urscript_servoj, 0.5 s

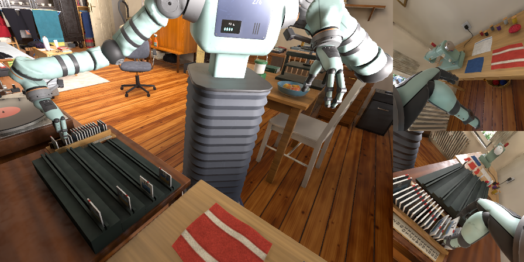R joints -17 45 37 74 111 -103 -55, 201 -609 836, -7 -7 -99, 73 67 -10, 31, tips 13 9 104, 13 67 105, 5 38 53. L joints 49 40 -41 136 94 -147 131, 389 113 1060, 0 0 -100, -100 0 0, 81, tips 13 10 103, 18 -89 104, 3 -90 105. Torso joints 329. Base. Camera 807 -256 1217, -84 15 -52, 13 99 7
servoj([-0.3001, 0.7801, 0.6460, 1.2912, 1.9324, -1.7954, -0.9587]) # right
rq_move(158) # right
set_thumb([0.013, 0.009, 0.104]) # right
set_index([0.013, 0.067, 0.105]) # right
set_middle([0.005, 0.038, 0.053]) # right
servoj([0.8515, 0.6899, -0.7197, 2.3668, 1.6362, -2.5669, 2.2895]) # left
rq_move(0) # left
set_thumb([0.013, 0.010, 0.103]) # left
set_index([0.018, -0.089, 0.104]) # left
set_middle([0.003, -0.090, 0.105]) # left
set_torso([0.329])
set_base([0.000, 0.000, 0.0000])

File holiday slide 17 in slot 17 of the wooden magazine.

servoj([-0.2560, 0.7584, 0.6783, 1.1371, 1.9940, -1.8125, -1.0989]) # right
rq_move(207) # right
set_thumb([0.013, 0.018, 0.104]) # right
set_index([0.013, 0.060, 0.104]) # right
set_middle([0.005, 0.037, 0.054]) # right
set_base([0.000, 0.000, 0.0003])
